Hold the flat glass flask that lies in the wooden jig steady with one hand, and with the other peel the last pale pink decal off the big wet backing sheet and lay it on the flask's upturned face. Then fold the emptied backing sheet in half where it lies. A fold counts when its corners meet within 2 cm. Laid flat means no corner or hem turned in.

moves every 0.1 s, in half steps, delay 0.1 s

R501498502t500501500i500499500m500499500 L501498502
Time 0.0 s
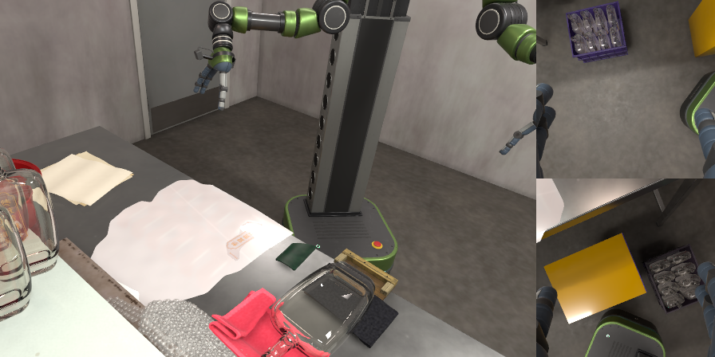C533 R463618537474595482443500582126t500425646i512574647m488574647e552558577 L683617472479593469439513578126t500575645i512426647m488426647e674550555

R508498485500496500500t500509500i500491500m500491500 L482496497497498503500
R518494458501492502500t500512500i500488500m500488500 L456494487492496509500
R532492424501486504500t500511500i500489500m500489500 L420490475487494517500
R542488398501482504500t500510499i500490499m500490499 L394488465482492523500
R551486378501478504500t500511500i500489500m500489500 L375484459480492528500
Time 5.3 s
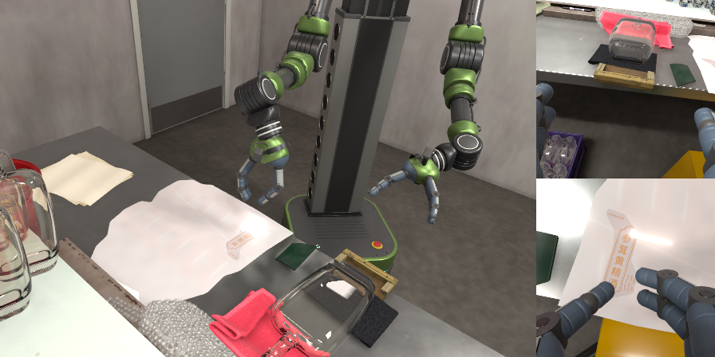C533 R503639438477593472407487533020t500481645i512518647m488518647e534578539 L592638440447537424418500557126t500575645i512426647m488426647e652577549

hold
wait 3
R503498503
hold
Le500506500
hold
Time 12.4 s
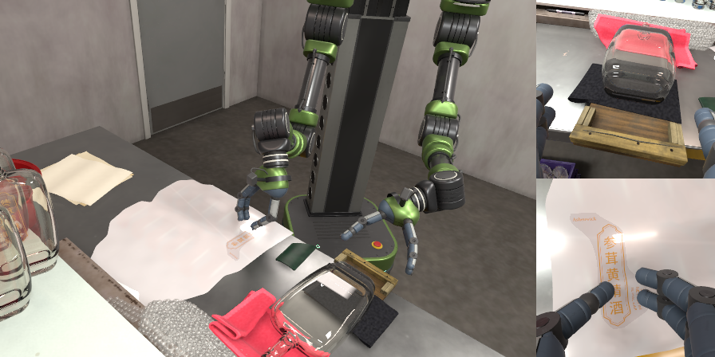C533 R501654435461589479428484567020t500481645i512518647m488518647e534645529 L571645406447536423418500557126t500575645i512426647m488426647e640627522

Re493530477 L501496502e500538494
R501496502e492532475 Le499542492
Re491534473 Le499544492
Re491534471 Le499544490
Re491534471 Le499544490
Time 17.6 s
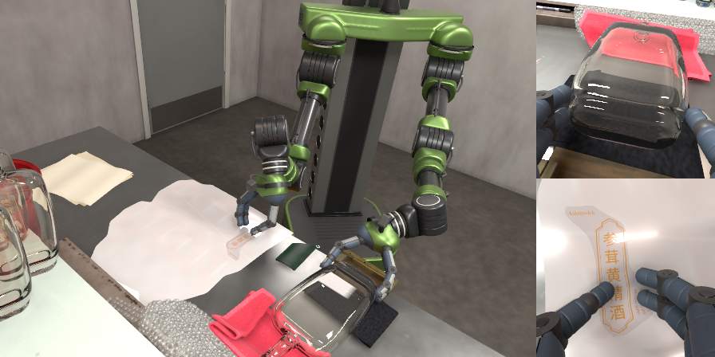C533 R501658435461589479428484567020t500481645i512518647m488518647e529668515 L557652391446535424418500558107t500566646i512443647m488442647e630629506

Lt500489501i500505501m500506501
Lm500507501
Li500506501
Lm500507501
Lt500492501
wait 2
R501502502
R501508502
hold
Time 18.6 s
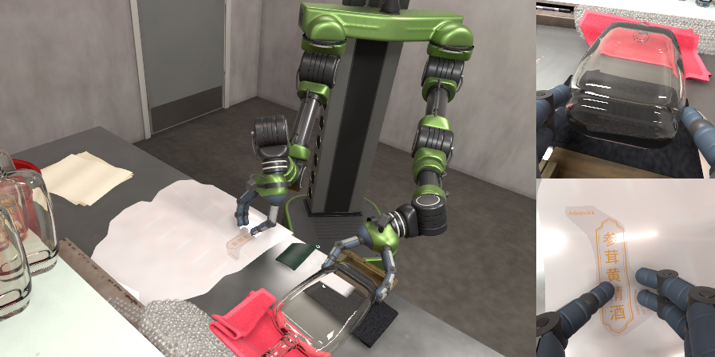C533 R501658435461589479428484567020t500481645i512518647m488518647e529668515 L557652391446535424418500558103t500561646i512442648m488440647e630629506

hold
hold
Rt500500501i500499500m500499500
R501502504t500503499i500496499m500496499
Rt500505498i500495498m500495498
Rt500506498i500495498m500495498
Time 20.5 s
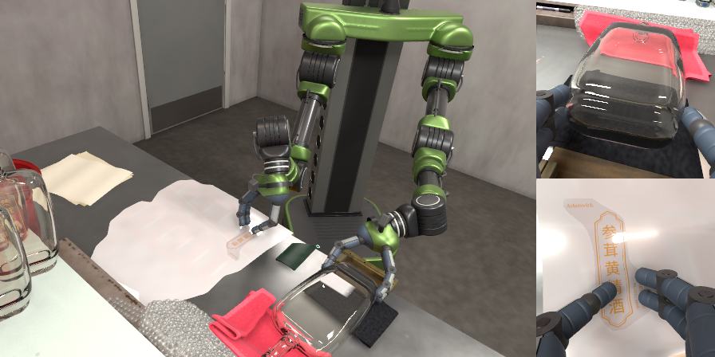C533 R502659437460589479428484567018t500483644i512517647m488519647e530669516 L557652391446535424418500558103t500561646i512442648m488440647e630629506

R523504531t500495502
R522504529t500495502
R523504531
R519504525
hold
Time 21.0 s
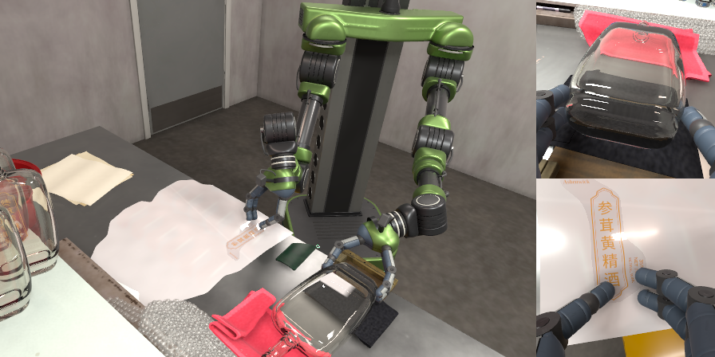C533 R507659443461589478428485568020t500481645i512517647m488518647e532672518 L557652391446535424418500558103t500561646i512442648m488440647e630629506

R508506510
R504506505
hold
hold
R501500508492492507500
R500496513482484514500t500496502
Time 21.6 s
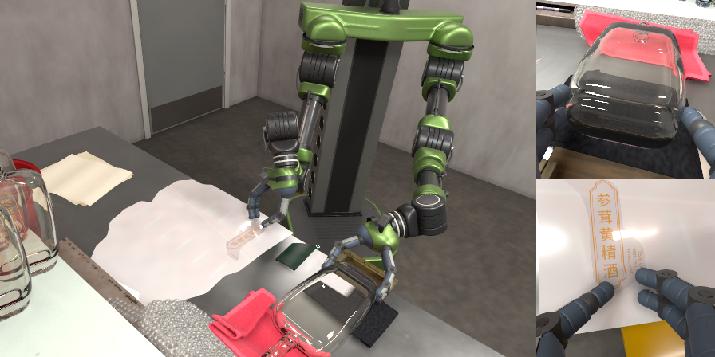C533 R508659444461589478428485568020t500481645i512517647m488518647e533673519 L557652391446535424418500558103t500561646i512442648m488440647e630629506

R501490516471480522500
R499486517468478523500
R499482517466478524500t500499500
R500480519464478524500t500503499
R500484519464478526500 Lt500491501i500505500
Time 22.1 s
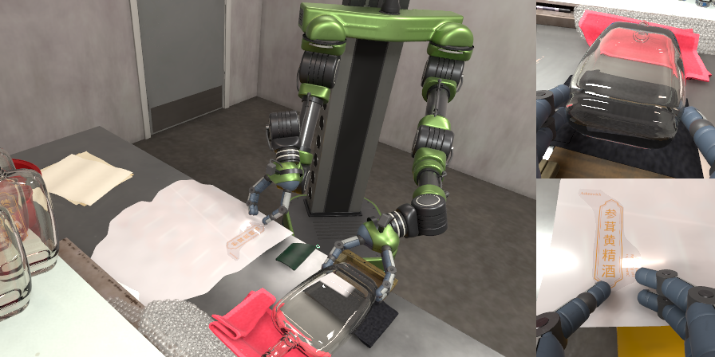C533 R507656446454577456421487560023t500477647i512517647m488518647e535680528 L557652391446535424418500558103t500561646i512442648m488440647e630629506

R500486519466478526500t500503499
R498490520474476530500
R497492522483476531500
R497496522493476536500
R495498525498476539500
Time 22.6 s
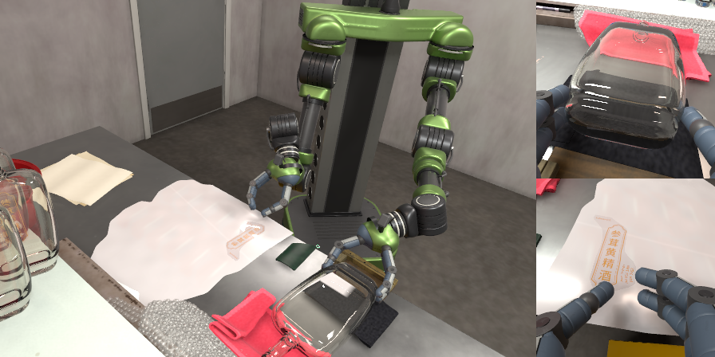C533 R507654449450557435415481549020t500480646i512517647m488518647e537687542 L557652391446535424418500558103t500561646i512442647m488440647e630629506

R494502525500476540500
R494504525500476540500
R494506525502476539500
R494506525502476539500
R494506525502474539500
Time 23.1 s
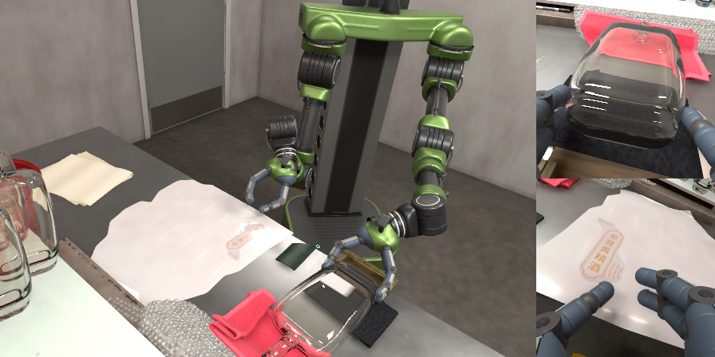C533 R505654454448543426416458535020t500480646i512517647m488518647e539690550 L557652391446536424418500558103t500561646i512442647m488440647e630629506

R494504525500474540500
R494504527501474542500
R494506527503476541500
R492506528503476541500
R492506526502476539500
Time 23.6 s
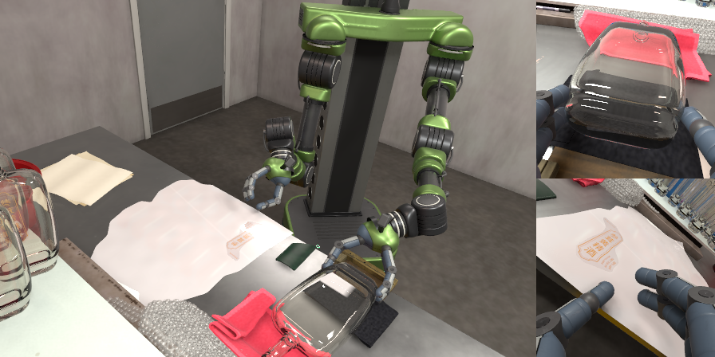C533 R503656458451530418427435520020t500480646i512517647m488518647e541693558 L557652391446535424418500558103t500561646i512442647m488440647e630629506

R492506526502476539500
R492506526500476540500
R494506525500476540500
R492506526500476540500
R489508525503478541500
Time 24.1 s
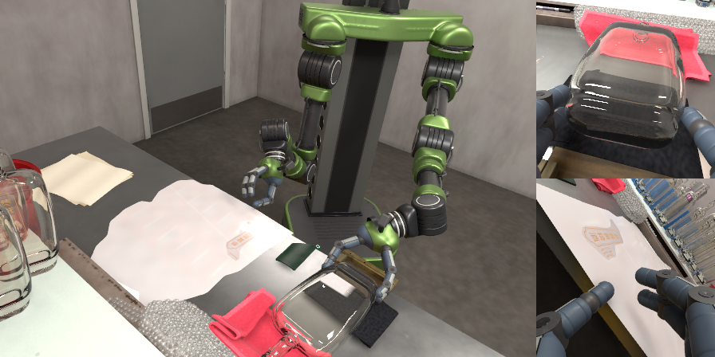C533 R502657463460518410445417508020t500480646i512517647m488518647e544694565 L557652391446535424418500558103t500561646i512442647m488440647e630628506

R488510527503480541500
R486514528505482542500
R485516530505484542500
R485518530504484545500
R484518528504484545500
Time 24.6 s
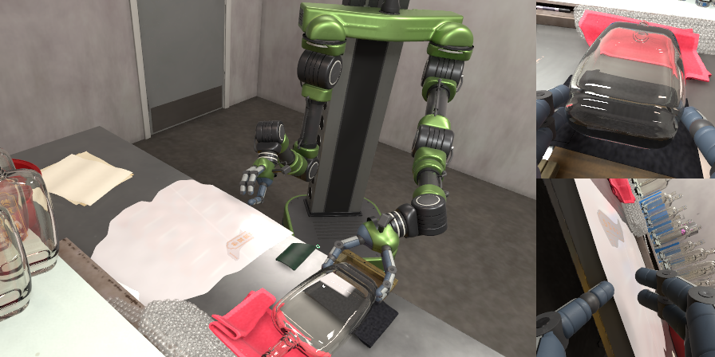C533 R499660468469510406471404499020t500480646i512517647m488518647e547695572 L557652391446535424418500558103t500561646i512442647m488440647e630628506

R482518523504484543500
R482516514504486539500
R482512502503490528500
R484506489
R484502478
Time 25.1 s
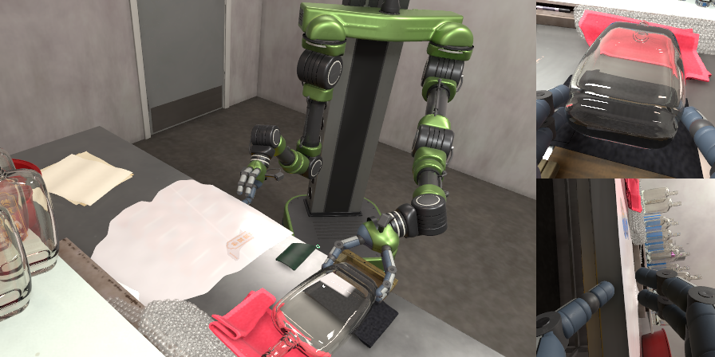C533 R496663471477506403497400495020t500480646i512517647m488518647e551695577 L557652391446535424418500558103t500561646i512442647m488440647e630628506

R485498473
R489498480
hold
hold
Lt500490501m500507500
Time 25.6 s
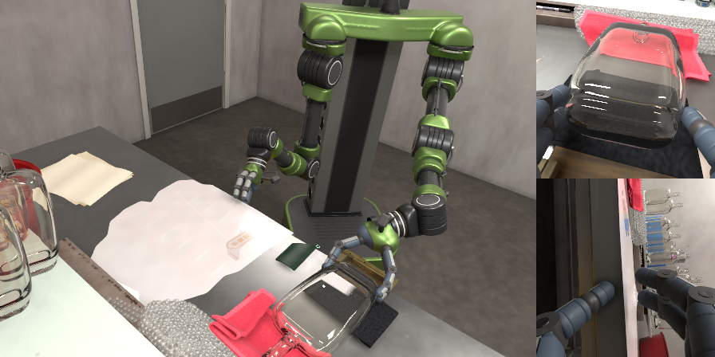C533 R493663467477506403499400494020t500481646i512517647m488518647e548695574 L557652392446535424418500558103t500561646i512442647m488440647e630628506

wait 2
R499498498t500505500i500494500m500495500
R499500498 L503498503
Rt500505500m500495500
R499498498t500506500i500494500m500495500
Ri500494500m500495500
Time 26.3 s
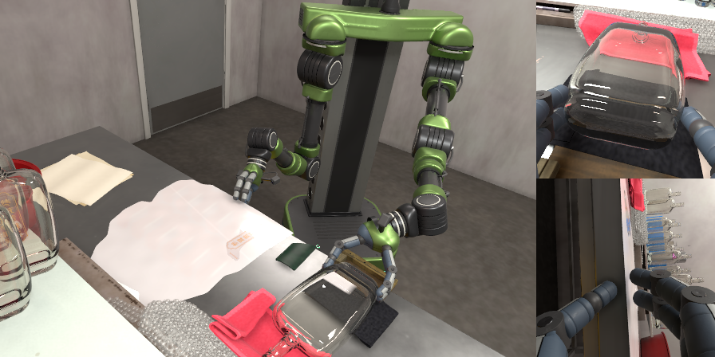C533 R493664467477506403498400494012t500483646i512512647m488513647e548695574 L557652392446535424418500558103t500560646i512441647m488440646e630629506

Rt500506500i500494500m500495500
Rt500506500i500495500m500495500
Rt500506500i500494500m500495500
Rt500507499i500494499m500494499
Rt500507499m500493499
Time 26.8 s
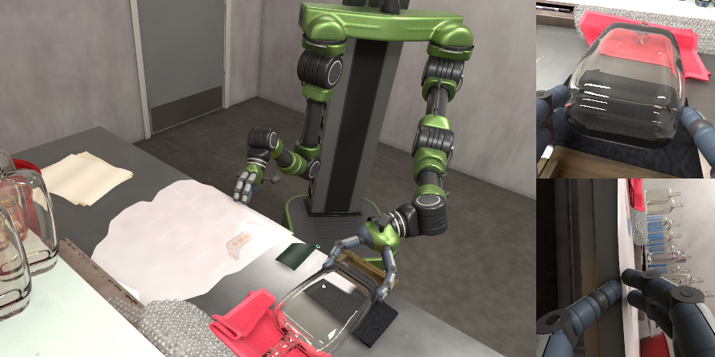C533 R493664468477506403498400494000t500489646i512504647m488508647e549695575 L557652392446535424418500558103t500560646i512441647m488440646e630629506

Rt500507499i500496499m500493499
Rt500504499i500497499m500497499
Rt500509496i500493497m500492496
Rt500510496i500492497
R499496498m500491496
R503498501t500511495i500491496m500490496
Ri500491496m500489496
Rt500512495i500490496
Rt500513494i500490495m500488495
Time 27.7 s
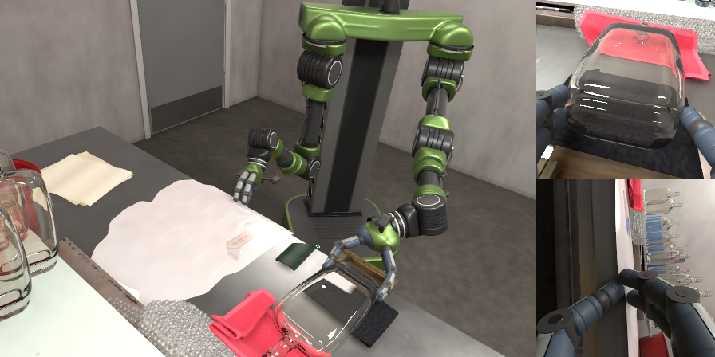C533 R494664468477505403499400495000t500490646i512503648m488508648e549695575 L557652392446535424418500558103t500560646i512441647m488440646e630629506

Rt500514494i500489495m500487495
Rm500487494
Rt500515493i500488494m500486494
Rt500516493
Rt500517492i500487493m500485493
Ri500486493m500484493
R503500503i500486493
R511500513t500517491i500485492m500483492
R518500522
R523498531
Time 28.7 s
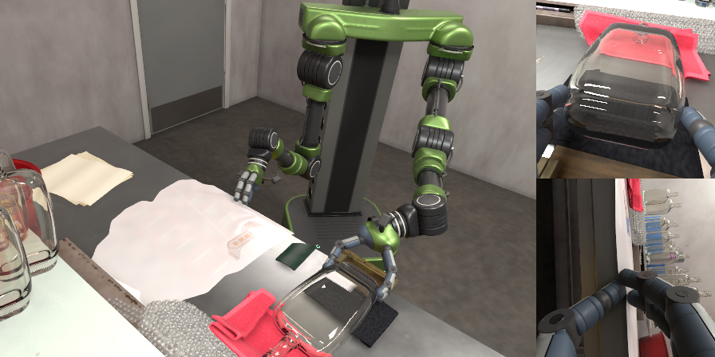C533 R494664468477505403499400495000t500492646i512502647m488508648e549695576 L557652392446535424418500558103t500560646i512441647m488440646e631629506

R526496534t500515493i500488494m500485493
R526496534t500510496i500492497m500490496
R526496534t500508496i500493497m500492496
R526496534t500508497
R525496532
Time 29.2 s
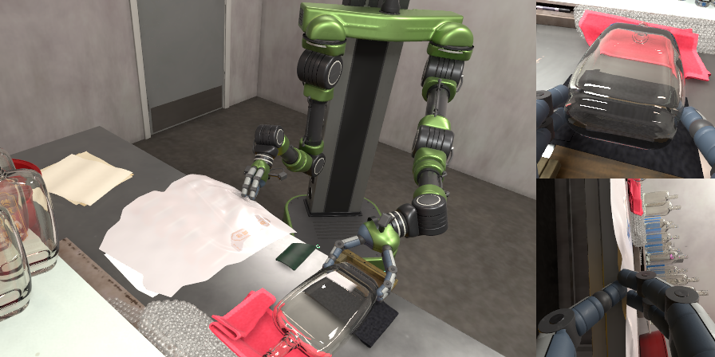C533 R499664475476505403499400495000t500492645i512501647m488505647e554695582 L557652392446535424418500558103t500560646i512441647m488440646e630629506

Rm500493497
R510498511
hold
hold
hold
hold
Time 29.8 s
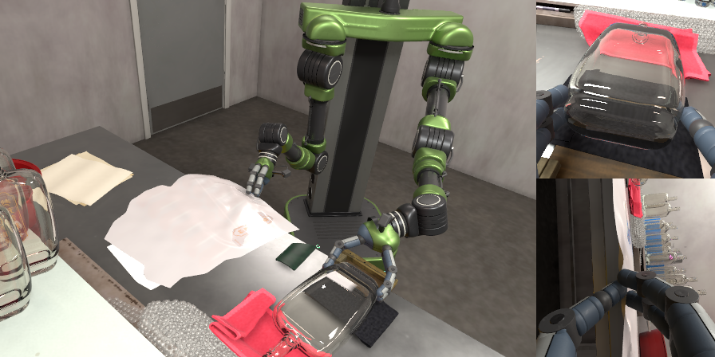C533 R502664478477505403499400495000t500492646i512501647m488505647e557694585 L557652392446535424418500558103t500560646i512441647m488440646e630629506

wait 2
R499498504498496501500
R499498504498494501500
R497498505498490501500
R497498503498488501500
R497498503498488501500
R497498503498488501500
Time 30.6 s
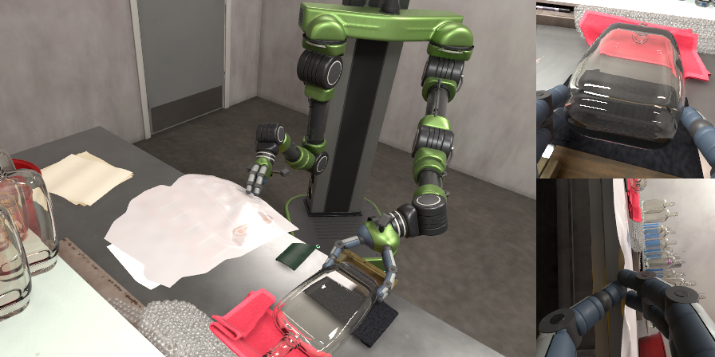C533 R501664478481504402499400496000t500492646i512501647m488504647e557695585 L557652392446535424418500558103t500560646i512441647m488440646e630629506

hold
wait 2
R501498502
hold
hold
Rt500506497i500496498m500495498
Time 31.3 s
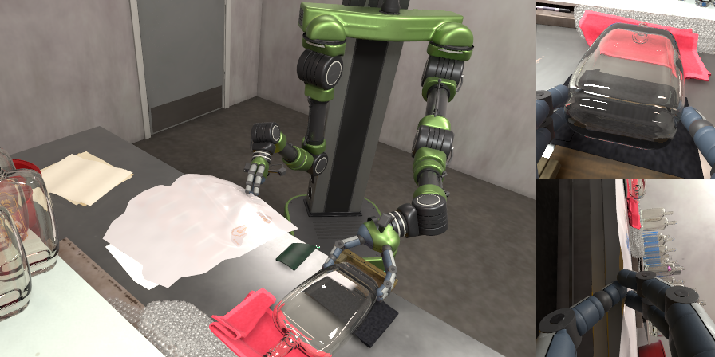C533 R501664478486504401499400496000t500492646i512501647m488504647e557695583 L557652392446535424418500558103t500560646i512441647m488440646e630629506

Rt500498498i500505499m500503499
Rt500490500i500515500m500512500
Rt500487500i500518500m500515500
Rm500513501
hold
hold
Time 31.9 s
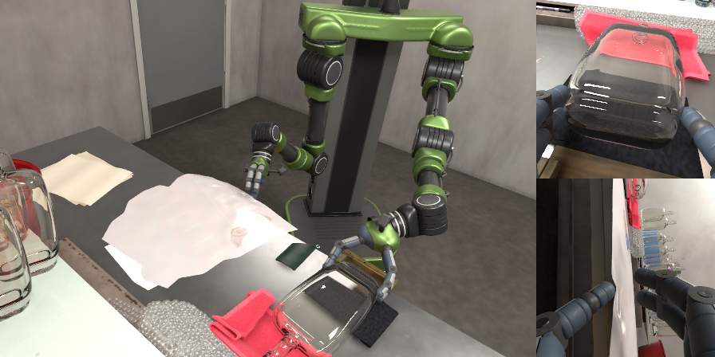C533 R501664478486504401499400496020t500480645i512518646m488518647e557695583 L557652392446535424418500558103t500560646i512441647m488440646e630629506

hold
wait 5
R523500493
R544502481
R561502467506504498500
R565500460513510496500
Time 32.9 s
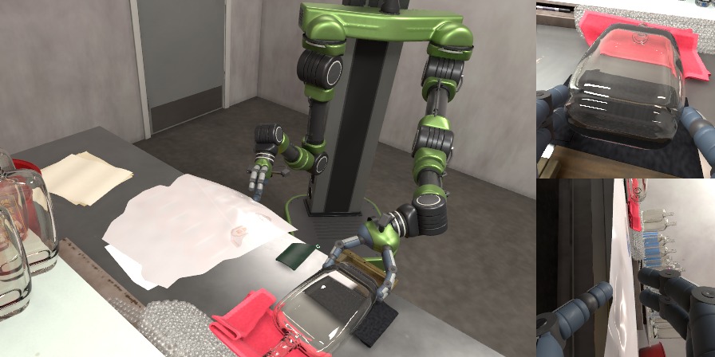C533 R505664477486504401499400496023t500479645i512520647m488520647e557695584 L557652392446535424418500558103t500560646i512441647m488440646e630629506

R563498454522518495500
R560496451527524493500
R553494449531526492500
R543494450529526493500
R529494455522520495500
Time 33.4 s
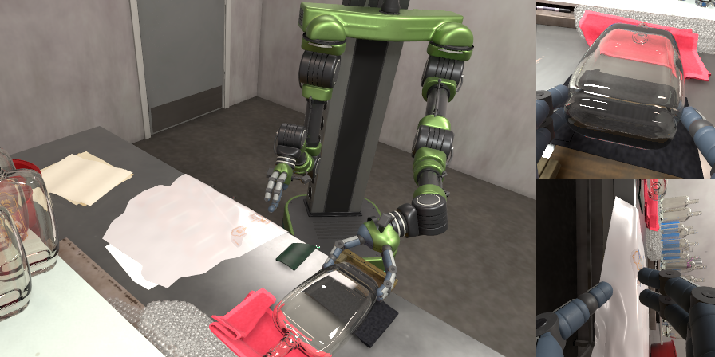C533 R516664467473520406494402481023t500479645i512520647m488520647e551695578 L557652392446535424418500558103t500560646i512441647m488440646e630629506

R515494462
R504494467
R494494470
R490496470
R488496470
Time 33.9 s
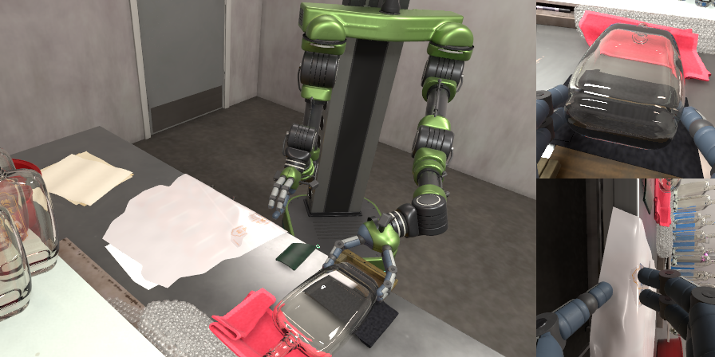C533 R518664459467528410490404474023t500479645i512520647m488520647e548694564 L557652392446535424418500558103t500560646i512441647m488440646e630629506

R488496470
R488496470
R488494470
R489496472
R492496482
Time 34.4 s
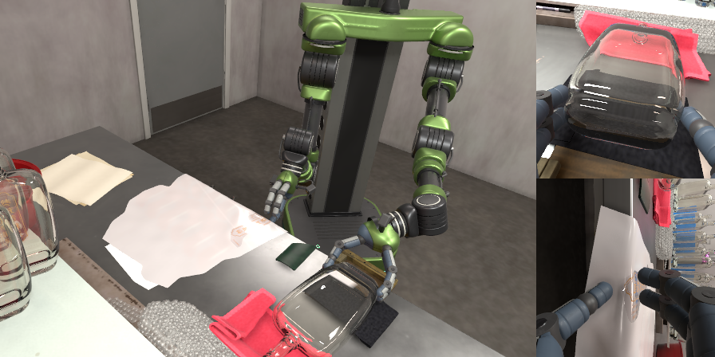C533 R515663453467527410490404474023t500479645i512520647m488520647e546693558 L557652392446535424418500558103t500560646i512441647m488440646e630629506

hold
R499496498
hold
hold
hold
hold
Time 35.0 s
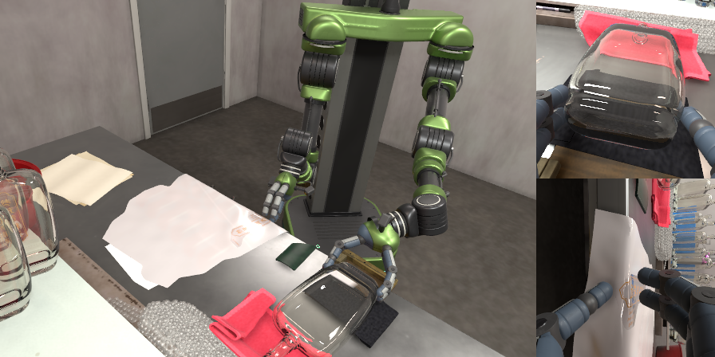C533 R514663451467527410491404474023t500479645i512520647m488520647e545692555 L557652392446535424418500558103t500560646i512441647m488440646e630629506

hold
R506502513496498501500
R512508523492496502500 Lm500509501
R515512533490496503500
R516512537489496504500
R516512535489496504500
R515512533489496504500
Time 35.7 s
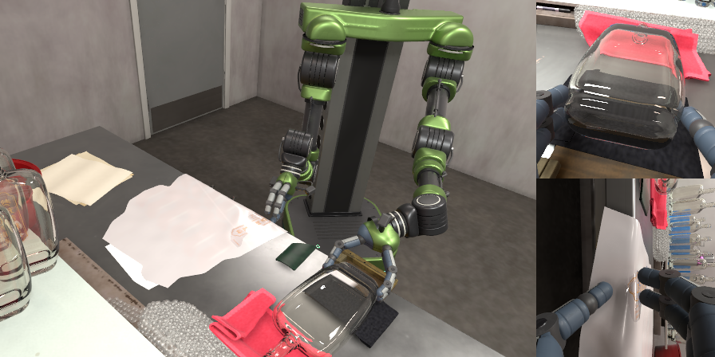C533 R516665455469523408492403478023t500479645i512520647m488520647e547694563 L557652392446535424418500558103t500560646i512441647m488440646e630629506

R510508524
R507504515494498502500
hold
hold
hold
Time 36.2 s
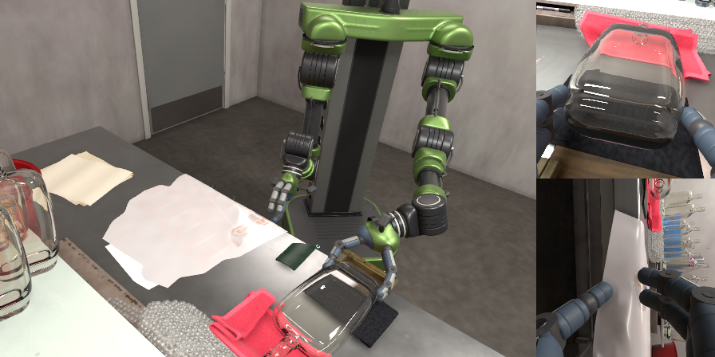C533 R518666459470518406494402483023t500479645i512520647m488520647e549695572 L557652392446535424418500558103t500560646i512441647m488440646e630629506

hold
hold
Rt500494500i500506500m500506500
Rt500487500i500513500m500513500
hold
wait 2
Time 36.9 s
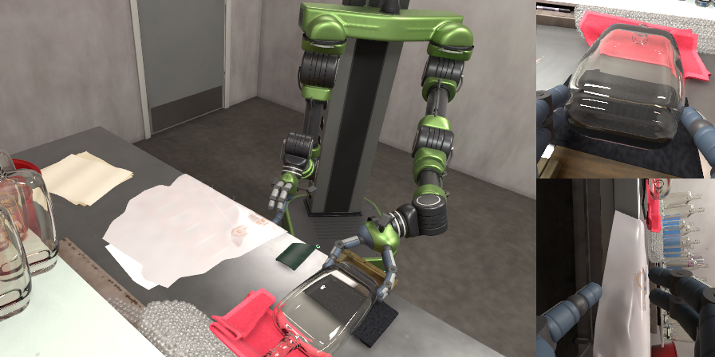C533 R518666459470517406494402484046t500468645i512531647m488531647e549695572 L557652392446535424418500558103t500560646i512441647m488440646e630629506

hold
R503500501496502501500i500501500
R506506498487508504500
R511512494478512509500
R506514487478512509500
R500508481482510508500
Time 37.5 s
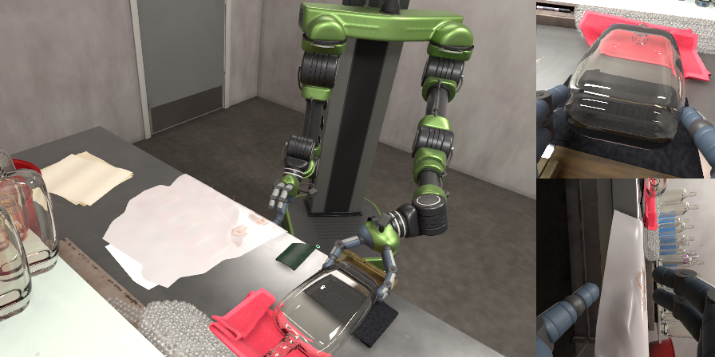C533 R518667458467512406496401489049t500466645i512533647m488533647e550695576 L557652392446535424418500558103t500560646i512441647m488440646e630629506

R489504474
R484498471496502501500
R483490474
R486480477504500499500
R491470486506500498500
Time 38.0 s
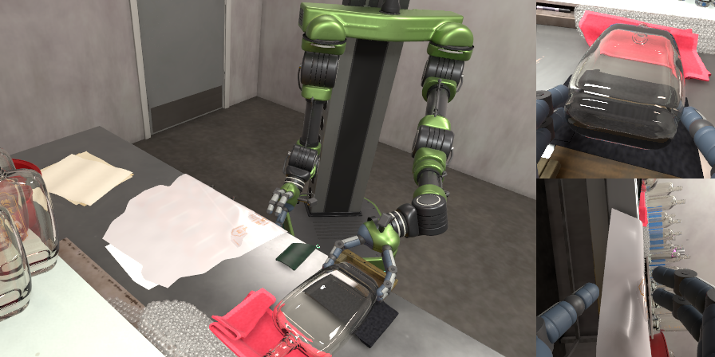C533 R516668453463504407499400497049t500466645i512533647m488533647e550695576 L557652392446535424418500558103t500560646i512441647m488440646e630629506

R496462493510500497500
R501460502509500495500
R504460505509500495500
R505460509509500495500
R507464508510500497500
